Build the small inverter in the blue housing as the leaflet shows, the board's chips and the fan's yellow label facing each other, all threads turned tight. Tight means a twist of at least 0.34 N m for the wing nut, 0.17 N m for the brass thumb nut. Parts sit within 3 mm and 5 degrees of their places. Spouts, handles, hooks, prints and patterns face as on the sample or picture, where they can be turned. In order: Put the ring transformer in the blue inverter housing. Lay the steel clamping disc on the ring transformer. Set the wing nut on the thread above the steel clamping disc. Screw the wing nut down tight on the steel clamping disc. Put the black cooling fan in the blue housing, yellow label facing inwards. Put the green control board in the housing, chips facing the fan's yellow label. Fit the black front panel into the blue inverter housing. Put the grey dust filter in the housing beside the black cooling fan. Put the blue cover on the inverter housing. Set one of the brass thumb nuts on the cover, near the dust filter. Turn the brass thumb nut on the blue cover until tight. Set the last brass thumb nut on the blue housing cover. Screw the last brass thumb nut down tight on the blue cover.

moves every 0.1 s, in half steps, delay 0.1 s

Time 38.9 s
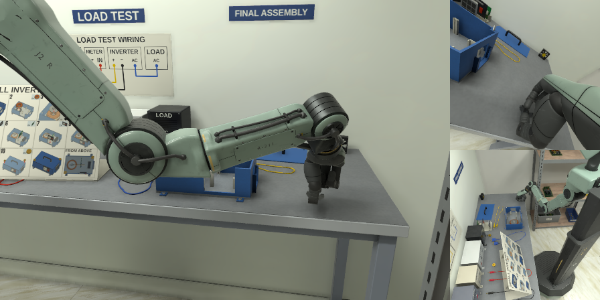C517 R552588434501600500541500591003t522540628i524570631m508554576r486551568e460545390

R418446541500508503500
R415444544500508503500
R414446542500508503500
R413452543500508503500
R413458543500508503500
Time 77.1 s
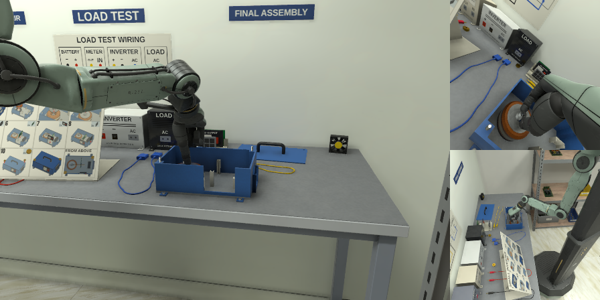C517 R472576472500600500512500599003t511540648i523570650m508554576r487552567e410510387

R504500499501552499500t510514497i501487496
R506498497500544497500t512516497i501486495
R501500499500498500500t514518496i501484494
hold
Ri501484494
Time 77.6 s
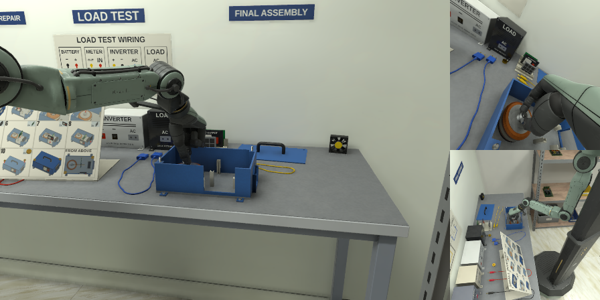C517 R472576473499600501533499594000t506542647i523568650m508554576r487552567e405511383

hold
hold
R503500500499492499500t512516497i501485495
R503500500500478500500t506507499i501493498
R503500497500462500500t499500500i501500500
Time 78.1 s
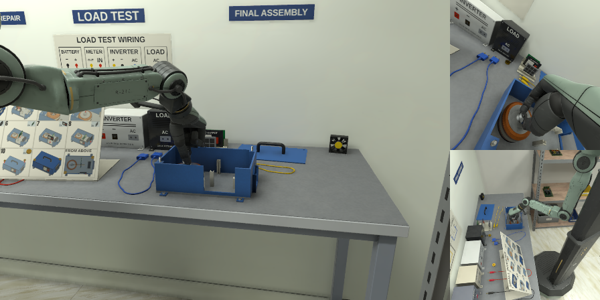C517 R472576473499600501527499596001t506541647i523568650m508554576r487552567e405511383

R501500499499448499500t499500500i500501500
R500502500499438499500t499499499
R499502501499434501500i500501499
R500500500499444501500t500498500i500502500
R500498500501470501500t502494501i499506500m500499502r500499502
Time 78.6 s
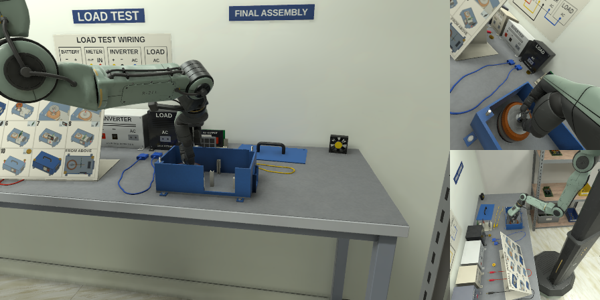C517 R472576473500600500476500597003t506540646i523570650m508554576r487552567e416509391

Rt507493501i498508500m500499507r500498506
Rt509495501i498507500m500498509r500499506
Rt508498501m500498505r500499507
Rt506499501m500499504r500499506
R503500500r500498505
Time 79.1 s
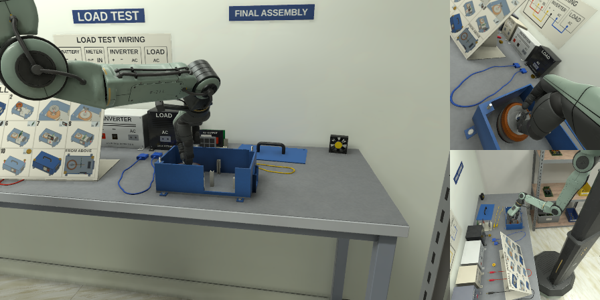C517 R472576473499600501468499595013t516533648i521579650m508551584r487550576e419509393

R501496499m500500503
R500490500t501499500i499502500
R503476503499494499500t501495500i499505500m500501502
R508460509500490500500t501492500i499508500
R523448525500484500500t500490500i499510500m499501502
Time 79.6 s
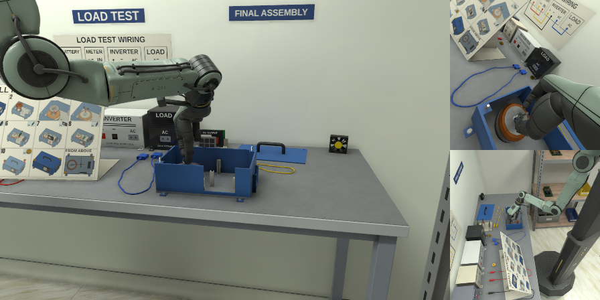C517 R472572473500600501466499594019t519529649i520583650m508552588r487548579e419509394

R537444542499476501500t500489500i499511500
R548456554499472501500t500489500i500511500
R556470563500472500500t500489500i500510500
R553480560500474500500t500492500i500507500
R548488551500476500500i500504500
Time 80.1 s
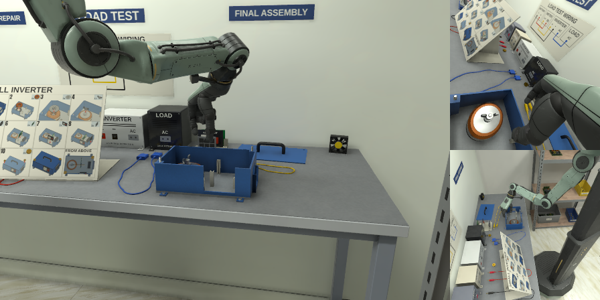C517 R484561487499600500445499583044t519513649i519600650m507552590r487548579e437501408

R539496540500478500500
R525498528500482500500
R515498516500486500500
hold
R501498501501498499500
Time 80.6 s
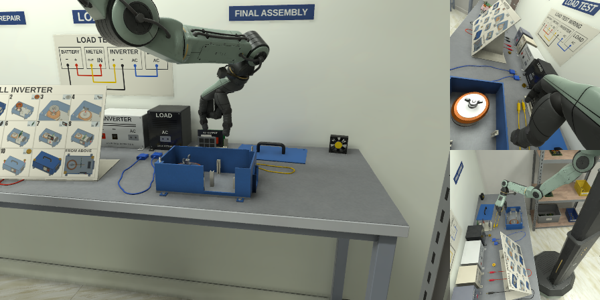C517 R492560495498600500431499572048t519510649i519602650m507552590r487548579e453488422

R499500499
hold
hold
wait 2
R500498500
Re500510500
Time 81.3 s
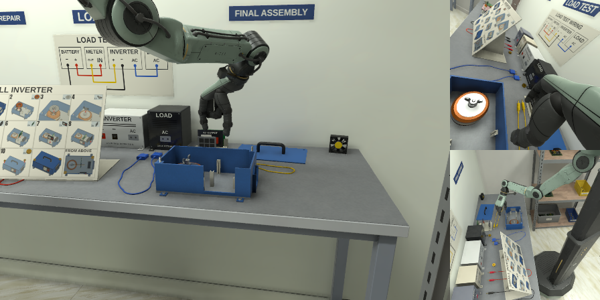C517 R492560495499600500430499572048t519510649i519602650m507552590r487548579e453488422

Re499520499
Re499526499
Re499528499
Re499532499
Re499536499
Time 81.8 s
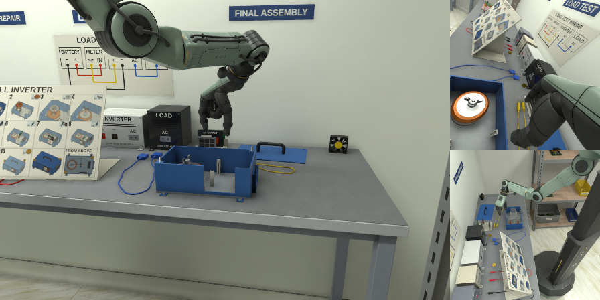C517 R492560495499600500430499572048t519510649i519602650m507552590r487548579e452493422

R500498500e500538500
Re500538500
Re501538501
Re501538501
Re503538503
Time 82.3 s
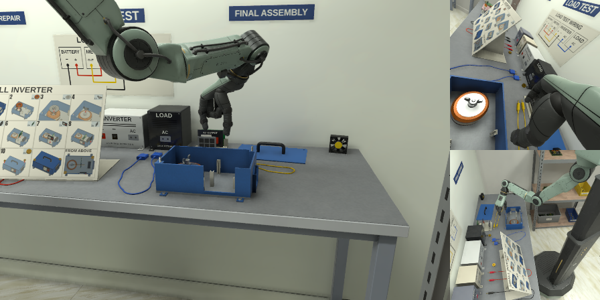C517 R492559495499600500430499572048t519510649i519602650m507552590r487548579e452504422

Re503536503
R500500500e504534504
Re504534504
Re504532504
R500500500e504526504
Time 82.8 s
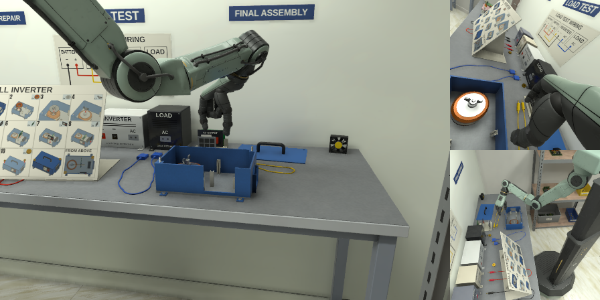C517 R492559495499600500430499572048t519510649i519602650m507552590r487548579e452515422

Re504520504
R500502500e503516503
Re503512503
hold
hold
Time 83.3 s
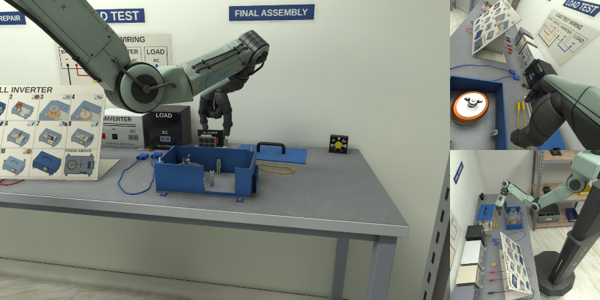C517 R492560495499600500430499572048t519510649i519602650m507552590r487548579e453520423

hold
hold
B501500500
B506500500
B515500500
B524500500
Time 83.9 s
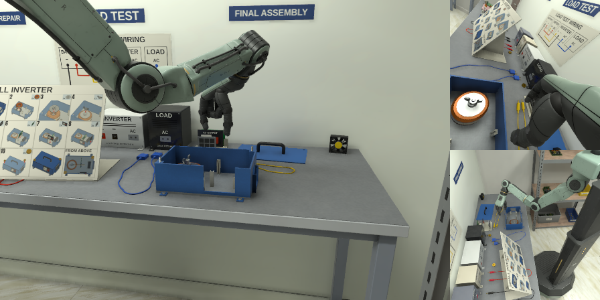C517 R493559495499600500430499572048t519510649i519602650m507552590r487548579e454520423

B532500500
B539500500
B545500500
B551500500
B555500500
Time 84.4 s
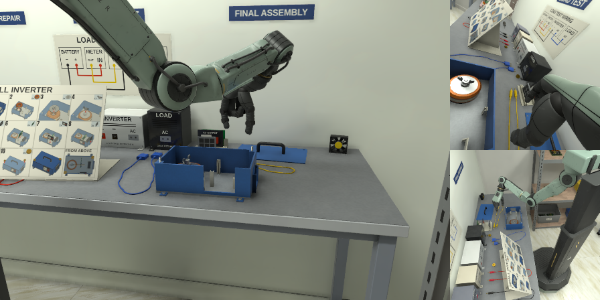C517 R511560500499600500430499572048t519510649i519602650m507552590r487548579e472520428

B558500500
B559500500
B560500500
B559500500
B557500499
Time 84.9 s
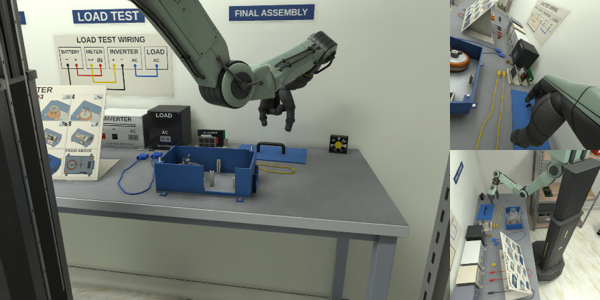C517 R543560509499600500430499572048t519510649i519602650m507552590r487548579e504520436

B553500499
B549500500
B544500500
B537500500
B529500500
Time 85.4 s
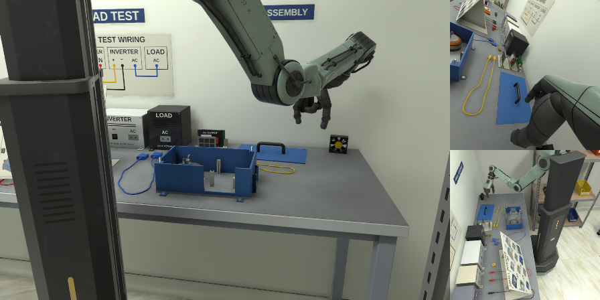C517 R571560516499600500431499572048t519510649i519602650m507552590r487548579e532520444

B521500500
B513500500
hold
hold
B500500500
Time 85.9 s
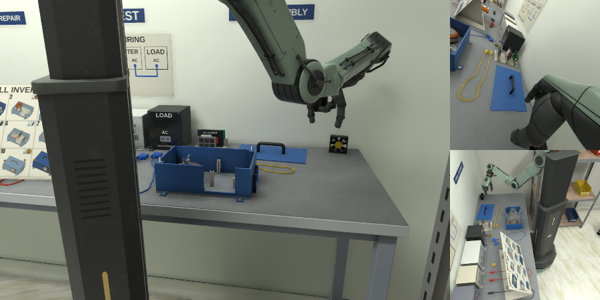C517 R581560519499600500431499572048t519510649i519602650m507552590r487548579e542520446

R501500501501498499500
R508502506503496497500
R515500514506492492500
R519498521511486488500
R524498530515482484500
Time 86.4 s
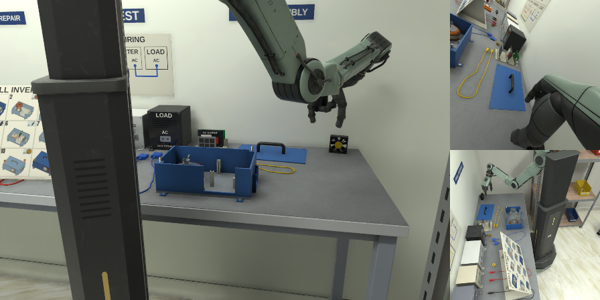C517 R583560520502600503428500569048t519510649i519602650m507552590r487548579e542520447

R531500534519478483500
R535504536521476481500
R538506536524476481500
R536508537524476481500
R535510536523476484500
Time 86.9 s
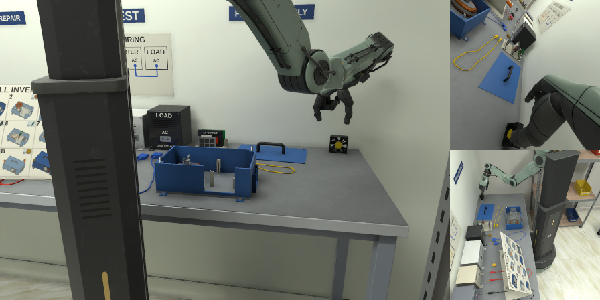C517 R592560530515596523415501553048t519510649i519602650m507552590r487548579e547515451

R532518533522478486500
R530526527521482487500
R523532520515488492500
R514532512510492496500
R507522505506496497500
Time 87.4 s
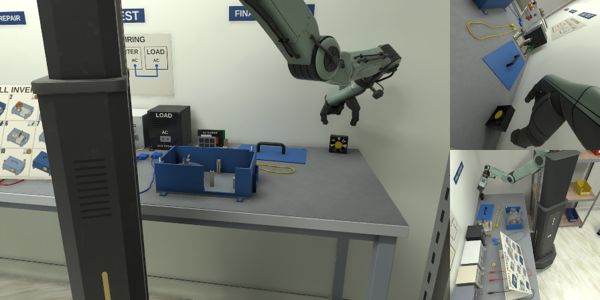C517 R600566540520588543407503536048t519510649i519602650m507552590r487548579e553507454

R503514500
R500506500
hold
hold
hold
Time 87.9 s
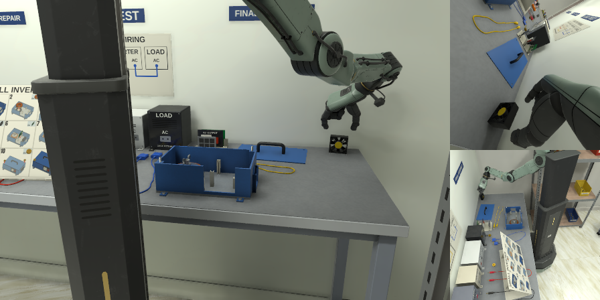C517 R601570541520586546406503535048t519510649i519602650m507552590r487548579e554506455

hold
R500504500
R500510500
R501520499
R501530499
R501536499
R500538500
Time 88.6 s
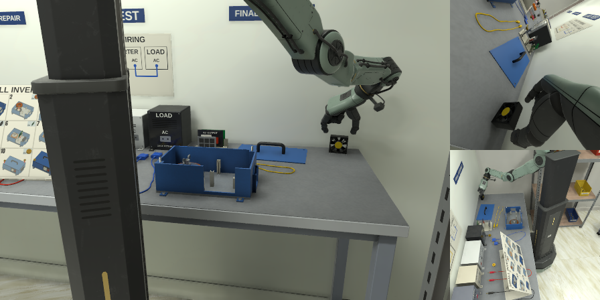C517 R602574541520587546406503535048t519510649i519602650m507552590r487548579e555504455

R499528499
R500516500
hold
hold
hold
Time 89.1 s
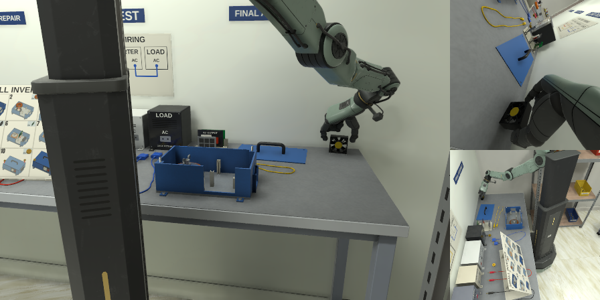C517 R602581541520586546406503535048t519510649i519602650m507552590r487548579e557501457

hold
Rt500505500i500497500
Rt500506500i500496500
Rt500506500i500496500
Rt500505500i500495500
Rt500504500i500495500
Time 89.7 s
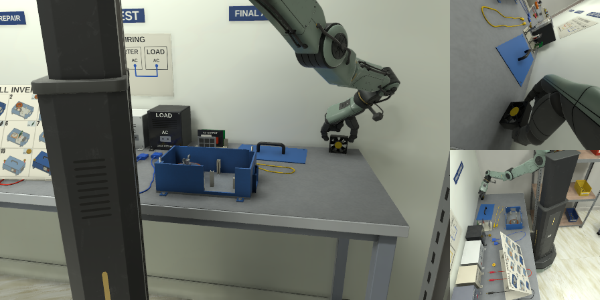C517 R602581541520586546406503535041t519515649i520598650m507552590r487548579e557501457

Rt500504500i500495500
Rt501500500i500499500
Rt501509499i501490499m500500498r500500499
Rt501519497i502481497m501500496r500500496
Rt501526495i503475495
R500500500m500500496r500500496
Rt502527495i503474495m500500496r500500497
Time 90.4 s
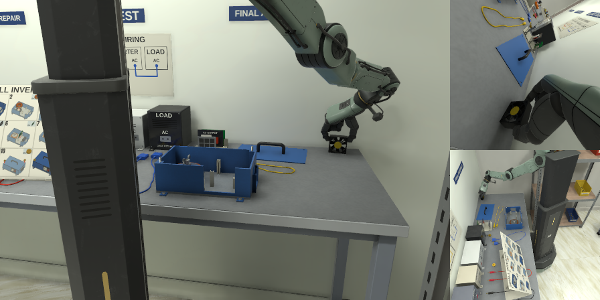C517 R602581541520586546406503535035t519519648i520593650m508552586r487548576e557501457

Rm500500496r500500497
Rm500500496r500501497
hold
R497498500m500500496r500501497
R492496497500502500500
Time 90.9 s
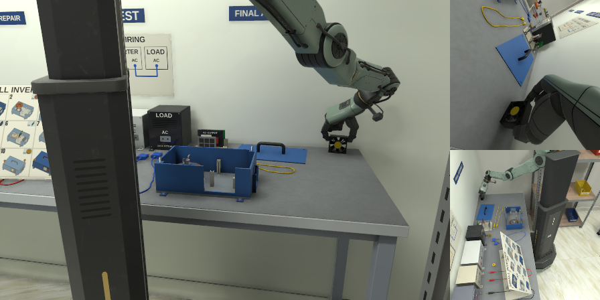C517 R602581541520586546406503535035t519519648i519593650m508552580r487549571e557501457

R485492495500506500500m500501497r500501497
R476484494500508500500
R472482493500508500500
R471482491500508500500m500501499r499502499
R467480490500510500500
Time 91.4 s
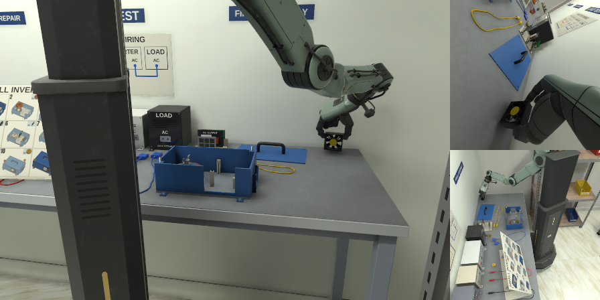C517 R596577539523587544409504540035t519519649i519593650m508553576r487550568e548513451

R458476489500512500500
R452474489503514500500
R453472486503516500500
R447468486500518500500
R440462484500518500500
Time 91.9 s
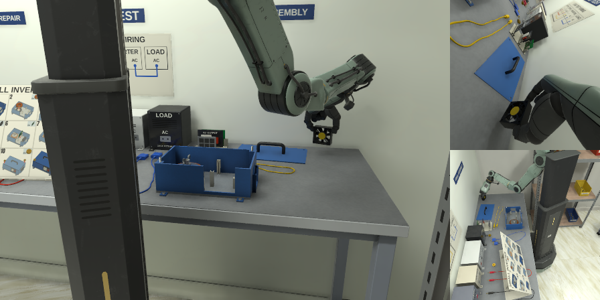C517 R584570535529586541415504553035t519519649i519593650m508554575r486552567e534526443

R436460482500520500500
R429458481500522500500
R423454480501524501500
R416450479501526501500
R412446477500528500500
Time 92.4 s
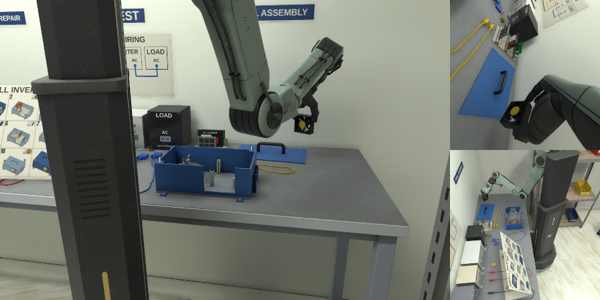C517 R564558530537586534429503570035t519519649i519593650m508554575r486552567e517536433

R412446477499528501500
R416448479499526501500
R430458482500522500500
R448470485501516501500
R469480493501510501500
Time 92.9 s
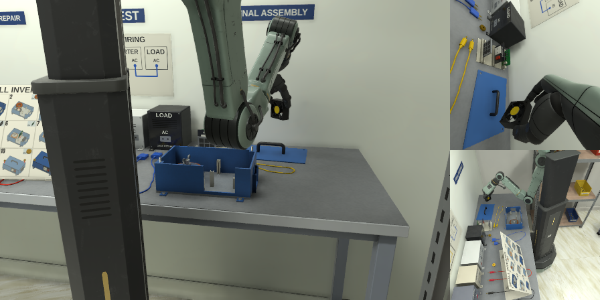C517 R542544523545586524448504585035t519519649i519593650m508554575r486552567e503541425

R486492496
R497498500
hold
hold
hold
hold
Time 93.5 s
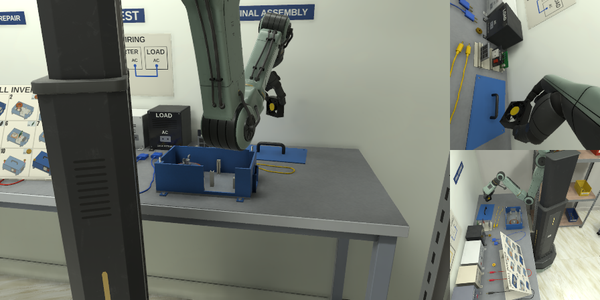C517 R540543522545586523450503587035t519519649i519593650m508554575r486552567e502541424

hold
Re496488493
Re492480488
R499502499e492478485
Re491476484
Re491472484
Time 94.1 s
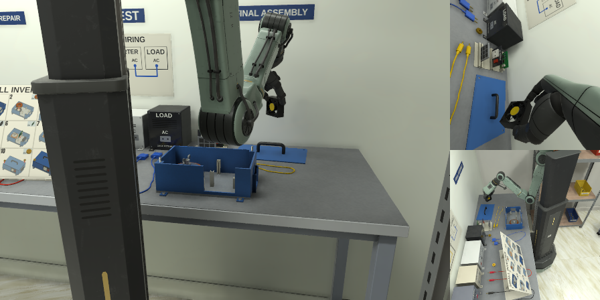C517 R540543522545586523450503587035t519519649i519593650m508554575r486552567e501538422

Re490468482
Re490464482
Re490462482
Re491462484
R500500500e491462484
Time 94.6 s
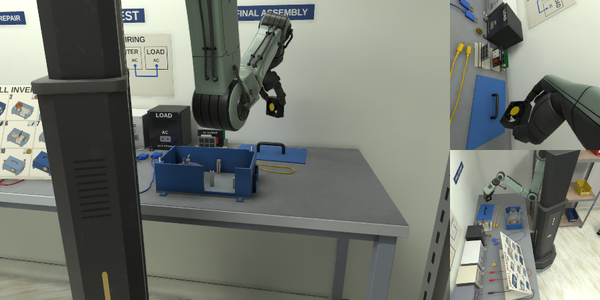C517 R540543522545586523450503587035t519519649i519593650m508554575r486552567e498529417

Rt501526495e492462485
Re492462485
Re494462487
Re494462487
Re495468491
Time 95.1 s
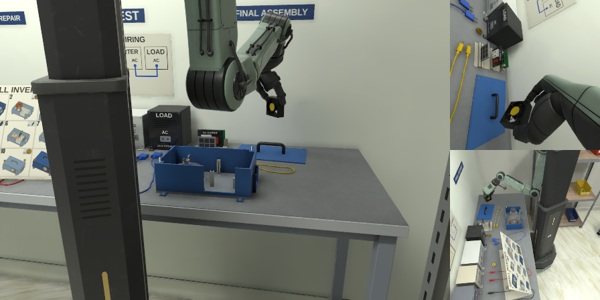C517 R540543522545586523450503587035t519519648i519593650m508554575r486552567e496518413

R500498500e496474493
Re497478494
R500496500
Re499490499
hold
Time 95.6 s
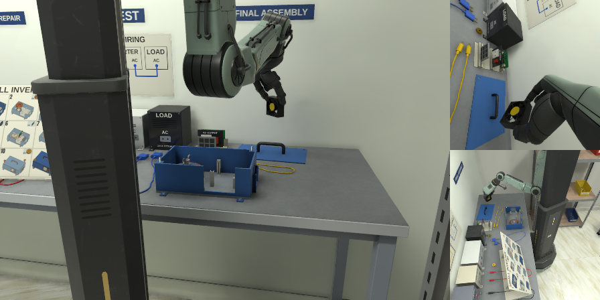C517 R540543522545586523450503587035t519519648i519593650m508554575r486552567e495511411

hold
hold
hold
R497500494500504500500
R492502485500506500500
R481504466500512500500
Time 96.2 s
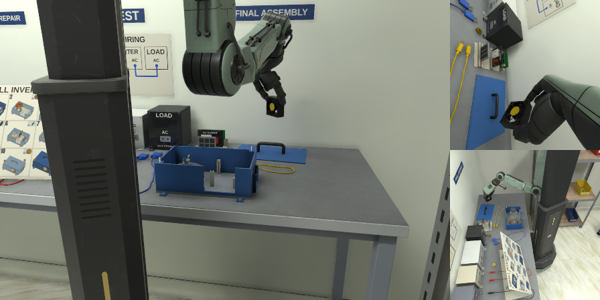C517 R539543522545586522451503587035t519519648i519593650m508554575r486552567e495511410

R469508447499520499500
R459512427500526500500
R452514414500530500500
R450514408500534500500
R448516409500534500500
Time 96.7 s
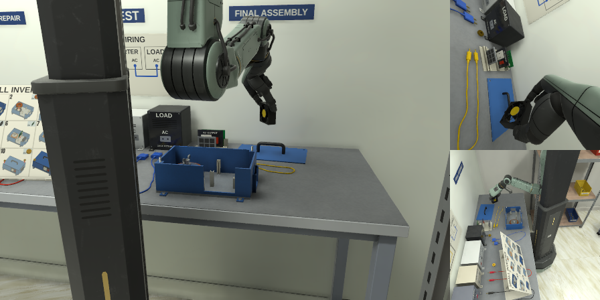C517 R530546505549587512470503595035t519519648i519593650m508554575r486552567e487510391

R452516414499532499500
R457514420499530499500
R460514428499528501500
R462516434499526501500
R466518439500524500500
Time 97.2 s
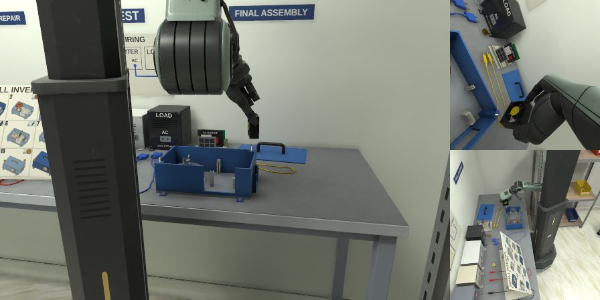C517 R517550481550586497500504600035t519519648i519593650m508554575r486552567e491503367

R470532443500522500500
R474550450499520501500
R482562468499512501500
R489566485499506501500
R496552496
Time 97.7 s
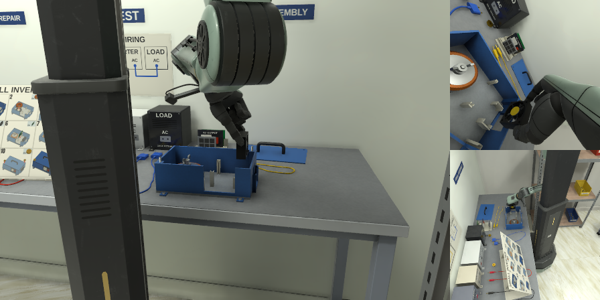C517 R510561467549586488518503598035t519519648i519593650m508554575r486552567e506500361

R499532499
R500516500500500500500
hold
hold
hold
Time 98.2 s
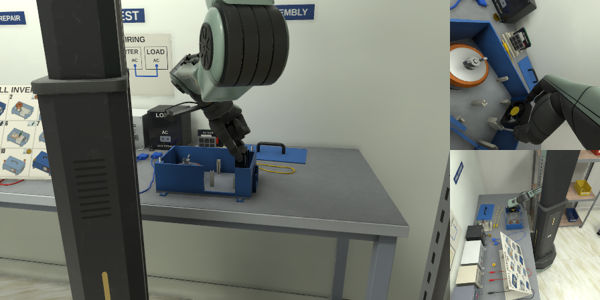C517 R510569466549586487519504598035t519519648i519593650m508554575r486552567e506500363

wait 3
R500500500
R499502499
R499504499501500501500
R500506500
R501508499
